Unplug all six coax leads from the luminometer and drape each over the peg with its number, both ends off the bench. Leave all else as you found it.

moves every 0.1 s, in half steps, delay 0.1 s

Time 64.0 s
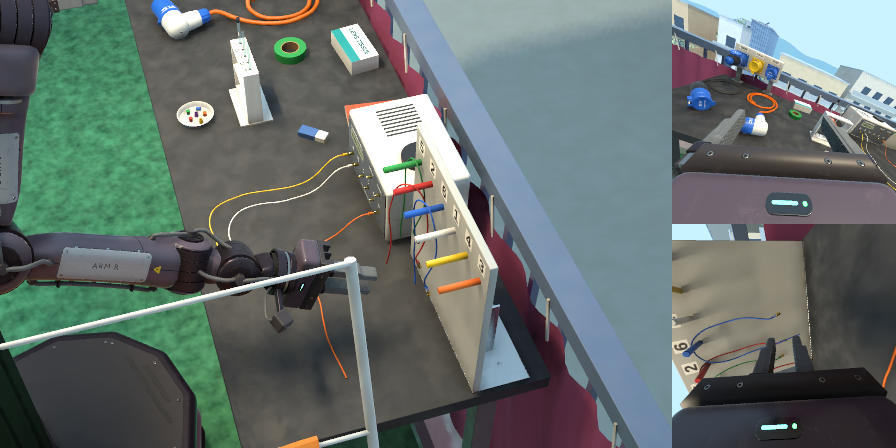C548 R503808507590539518463592485024e382743463 L374792675594507532533471410110e275725615

R471500560456460518500
R475502568456460516500
R479504578458460516500
R481506586456460516500
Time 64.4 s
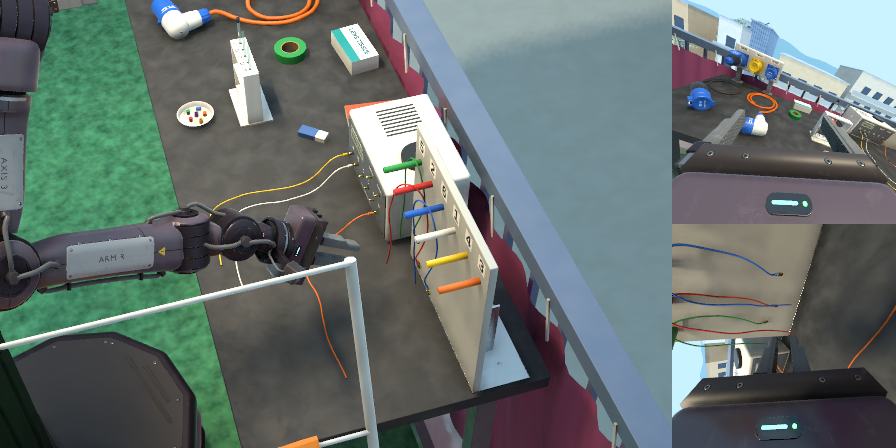C548 R497808521576559528463575445017e391740456 L374792674594507532533471410110e275725615

R483508592456460516500e570510515
R483508596456462516500e574516531
R483510594456462516500e573522549
R483510594456460516500
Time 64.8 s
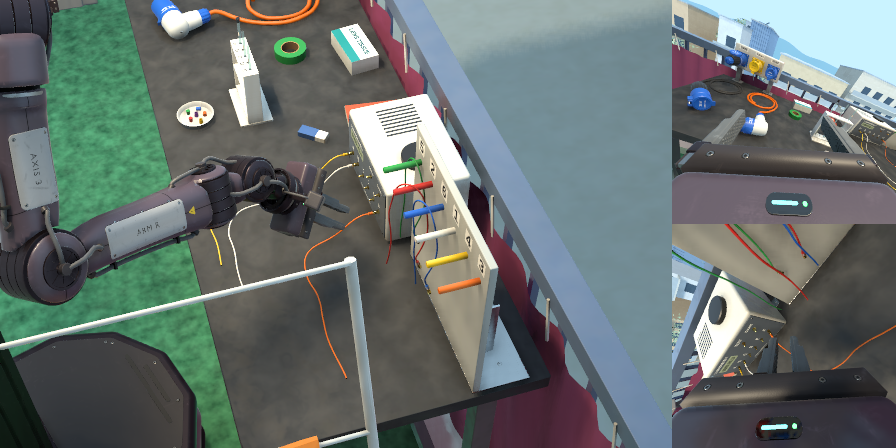C548 R493809543560576525477546414017e407744463 L374792675594507532533471410110e275725615

R483508592456460516500
R483506592456460516500
R483506592456460516500
R485508592456460514500
